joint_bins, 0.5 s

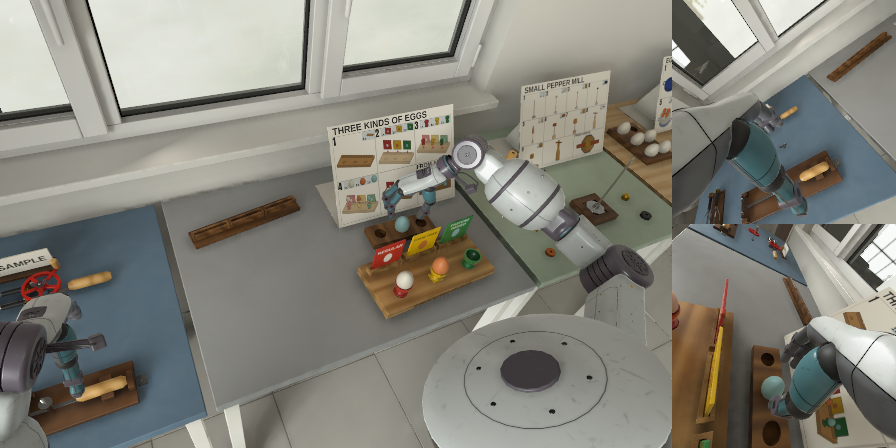R joints 101 59 -56 91 100 -72 -37, 790 -325 95, -1 1 -100, 45 89 1, 62, tips 21 17 153, 30 99 155, 6 99 154. L joints 49 71 25 122 74 -98 23, 580 507 261, 0 0 -100, -100 0 0, 119, tips 21 14 152, 30 -130 154, 6 -130 154. Torso joints 276. Base. Camera 110 311 1022, 57 -34 -75, -41 -91 10

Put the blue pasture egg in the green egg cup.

123 128 128 127 127 132 125 112 128 133 128 128 124 128 128 124 128 128 128 127 128 128 128 128 255 128 128 128 128 128 128 128 128 128 128 128 128 128
